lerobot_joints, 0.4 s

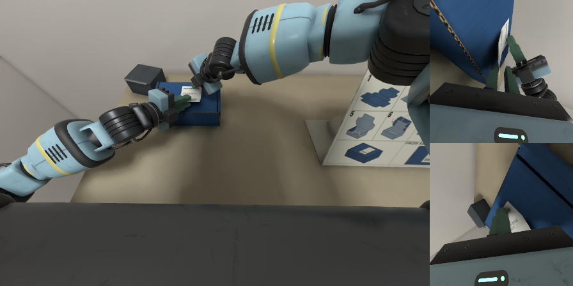R joints 138 3 -126 76 -89 22 126, 663 81 92, 48 49 -73, -51 -52 -69, 0. L joints 74 48 -57 124 -158 41 133, 561 99 108, 75 -57 -33, 27 -20 94, 14. Torso joints 342. Base. Head 1 60. Camera 201 1 447, 51 1 -86, 1 -100 0
{"right_j1.pos": 138.1, "right_j2.pos": 3.4, "right_j3.pos": -126.1, "right_j4.pos": 75.5, "right_j5.pos": -89.2, "right_j6.pos": 22.4, "right_j7.pos": 125.8, "right_grip.pos": 0, "left_j1.pos": 74.3, "left_j2.pos": 47.7, "left_j3.pos": -57.0, "left_j4.pos": 124.3, "left_j5.pos": -158.3, "left_j6.pos": 41.2, "left_j7.pos": 132.9, "left_grip.pos": 13, "t1.pos": 342.5, "forward.pos": 0.0, "left.pos": 0.0, "turn_left.pos": 0.0, "pan.pos": 0.7, "tilt.pos": 59.6}

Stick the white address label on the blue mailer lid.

{"right_j1.pos": 137.2, "right_j2.pos": 3.1, "right_j3.pos": -126.1, "right_j4.pos": 74.8, "right_j5.pos": -88.6, "right_j6.pos": 22.7, "right_j7.pos": 124.9, "right_grip.pos": 1, "left_j1.pos": 71.0, "left_j2.pos": 55.0, "left_j3.pos": -53.7, "left_j4.pos": 130.8, "left_j5.pos": -156.5, "left_j6.pos": 40.3, "left_j7.pos": 133.8, "left_grip.pos": 13, "t1.pos": 342.7, "forward.pos": 0.1, "left.pos": 0.2, "turn_left.pos": 0.0, "pan.pos": 0.7, "tilt.pos": 59.6}
